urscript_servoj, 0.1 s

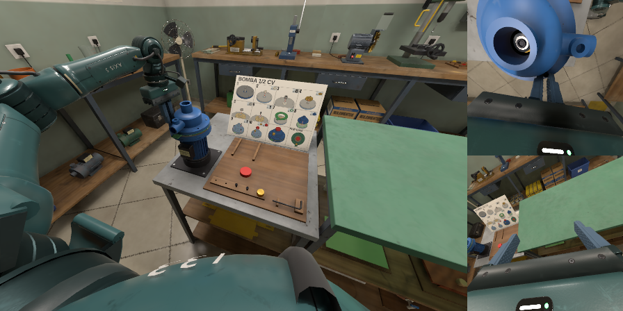R joints 104 120 -36 111 -63 93 10, 214 -502 483, 86 4 -50, -4 -99 -14, 110. L joints 101 61 -91 77 -86 100 -83, 502 423 212, -1 -1 -100, -99 17 1, 9. Torso joints 321. Base. Head 20 42. Camera 107 29 495, 69 26 -67, 35 -94 0
servoj([1.8091, 2.1006, -0.6287, 1.9390, -1.1055, 1.6198, 0.1775]) # right
rq_move(0) # right
servoj([1.7633, 1.0642, -1.5859, 1.3479, -1.5000, 1.7454, -1.4503]) # left
rq_move(234) # left
set_torso([0.321])
set_base([0.000, 0.000, 0.0000])
set_head([0.3547, 0.7410])

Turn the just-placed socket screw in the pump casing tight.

servoj([1.7835, 1.0680, -1.6140, 1.3532, -1.4916, 1.7311, -1.3298]) # left
rq_move(199) # left
set_base([0.000, 0.000, 0.0002])
set_head([0.3528, 0.7405])
